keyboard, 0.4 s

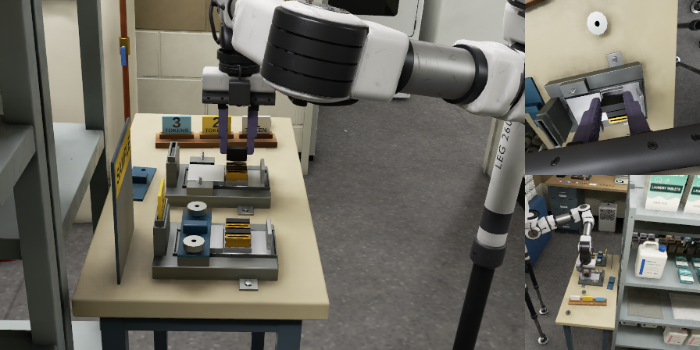R -19 443 999, 0 100 -9, 100 0 4, 31. Base. Camera 511, 2 44 90, 100 -5 0

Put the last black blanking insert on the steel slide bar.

> f5 x10
